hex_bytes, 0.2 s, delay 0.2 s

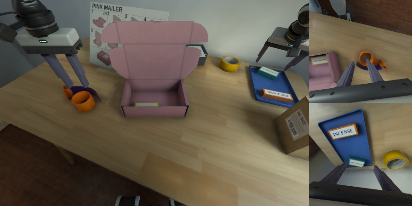R 530 317 503, 36 85 39, -76 2 65, 99. L -264 287 329, 0 100 0, -100 0 0, 44. Base. Head 0 50. Camera 424, 0 77 64, 100 0 0

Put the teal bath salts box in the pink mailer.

8127DB9468067E3822399800800800800800800A78800800800800800
